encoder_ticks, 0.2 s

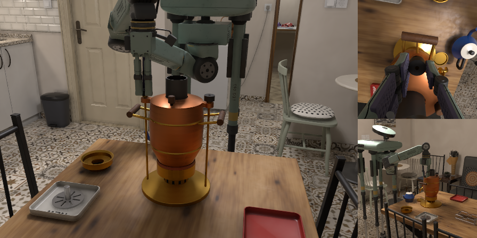R joints 53 111 -69 82 -70 112 -62, 734 -67 299, 0 0 -100, -99 -17 0, 26. Torso joints 598. Base. Camera 1523 216 522, -91 -22 -35, -23 97 1
2645,3312,1263,2986,1250,3324,1346,26,598,0,0,2048

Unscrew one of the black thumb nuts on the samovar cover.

2646,3308,1264,2987,1247,3325,999,18,599,0,0,2048
